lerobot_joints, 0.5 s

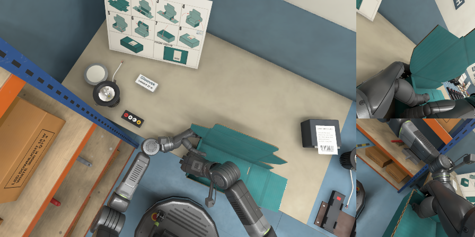R joints 51 -2 -64 70 66 -67 -43, 407 160 789, 0 0 -100, -14 99 0, 3, tips 13 42 122, 16 60 124, 3 60 123, -13 60 120, -27 62 109. L joints 14 19 -4 78 95 -52 10, 516 148 826, 3 -99 -14, -99 -5 15, 59, tips 28 -8 124, 21 -83 126, 4 -83 125, -12 -84 122, -28 -86 109. Torso joints 300. Base. Camera 367 205 1762, 20 10 -97, 48 -88 1
{"right_j1.pos": 50.6, "right_j2.pos": -1.6, "right_j3.pos": -64.1, "right_j4.pos": 70.0, "right_j5.pos": 66.4, "right_j6.pos": -67.1, "right_j7.pos": -42.6, "right_grip.pos": 4, "right_thumb_x.pos": 12.8, "right_thumb_y.pos": 41.8, "right_thumb_z.pos": 121.6, "right_index_x.pos": 16.1, "right_index_y.pos": 60.0, "right_index_z.pos": 123.7, "right_middle_x.pos": 3.4, "right_middle_y.pos": 60.4, "right_middle_z.pos": 123.3, "right_ring_x.pos": -13.0, "right_ring_y.pos": 60.4, "right_ring_z.pos": 120.3, "right_little_x.pos": -27.3, "right_little_y.pos": 62.1, "right_little_z.pos": 108.6, "left_j1.pos": 13.8, "left_j2.pos": 19.0, "left_j3.pos": -4.1, "left_j4.pos": 77.7, "left_j5.pos": 95.4, "left_j6.pos": -51.8, "left_j7.pos": 10.0, "left_grip.pos": 62, "left_thumb_x.pos": 28.3, "left_thumb_y.pos": -8.5, "left_thumb_z.pos": 124.4, "left_index_x.pos": 20.7, "left_index_y.pos": -82.7, "left_index_z.pos": 125.6, "left_middle_x.pos": 4.2, "left_middle_y.pos": -83.1, "left_middle_z.pos": 125.3, "left_ring_x.pos": -12.5, "left_ring_y.pos": -84.0, "left_ring_z.pos": 121.6, "left_little_x.pos": -28.0, "left_little_y.pos": -85.7, "left_little_z.pos": 109.3, "t1.pos": 299.7, "forward.pos": 0.0, "left.pos": 0.0, "turn_left.pos": 0.0}

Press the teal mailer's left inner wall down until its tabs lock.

{"right_j1.pos": 50.6, "right_j2.pos": -1.6, "right_j3.pos": -64.1, "right_j4.pos": 70.1, "right_j5.pos": 66.3, "right_j6.pos": -67.2, "right_j7.pos": -42.4, "right_grip.pos": 0, "right_thumb_x.pos": 18.3, "right_thumb_y.pos": 69.2, "right_thumb_z.pos": 107.4, "right_index_x.pos": 19.4, "right_index_y.pos": 38.3, "right_index_z.pos": 114.5, "right_middle_x.pos": 4.4, "right_middle_y.pos": 50.9, "right_middle_z.pos": 118.9, "right_ring_x.pos": -12.5, "right_ring_y.pos": 58.2, "right_ring_z.pos": 119.5, "right_little_x.pos": -27.3, "right_little_y.pos": 61.5, "right_little_z.pos": 108.6, "left_j1.pos": 13.5, "left_j2.pos": 18.2, "left_j3.pos": -3.6, "left_j4.pos": 75.7, "left_j5.pos": 96.4, "left_j6.pos": -52.2, "left_j7.pos": 6.6, "left_grip.pos": 47, "left_thumb_x.pos": 2.2, "left_thumb_y.pos": -12.5, "left_thumb_z.pos": 122.7, "left_index_x.pos": 20.7, "left_index_y.pos": -82.1, "left_index_z.pos": 125.6, "left_middle_x.pos": 4.2, "left_middle_y.pos": -83.3, "left_middle_z.pos": 125.3, "left_ring_x.pos": -12.4, "left_ring_y.pos": -84.2, "left_ring_z.pos": 121.6, "left_little_x.pos": -27.9, "left_little_y.pos": -85.6, "left_little_z.pos": 109.3, "t1.pos": 299.1, "forward.pos": 0.0, "left.pos": 0.0, "turn_left.pos": 0.0}
